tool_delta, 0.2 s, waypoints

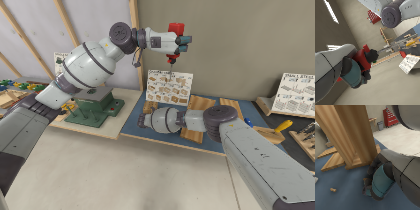R 116 663 522, 49 65 58, 77 0 -64, 7, tips 24 38 133, 26 78 135, 9 54 93. L 123 89 484, 84 3 54, -54 11 84, 0, tips 13 -56 141, 27 -38 131, 8 -44 97. Base. Head 13 41. Camera 1443, 0 66 76, 100 0 0

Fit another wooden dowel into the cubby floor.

R494500506500500500501t500500500i500500500m500500500 L500500499500501500500t504481492i499503497m501505495 B500500500
